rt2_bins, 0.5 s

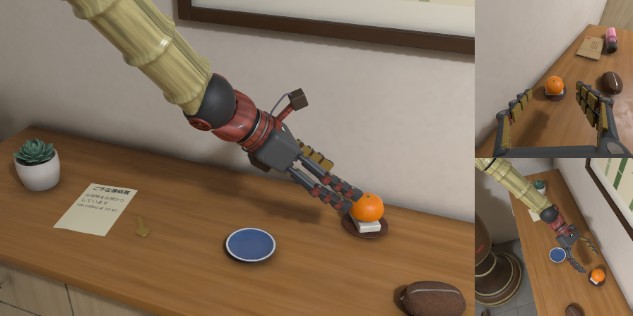R 831 129 106, 77 -17 -61, -21 -98 0, 98. Camera 395 -446 583, 34 78 -52, 92 -39 0

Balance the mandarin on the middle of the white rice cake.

0 110 132 143 128 128 128 59
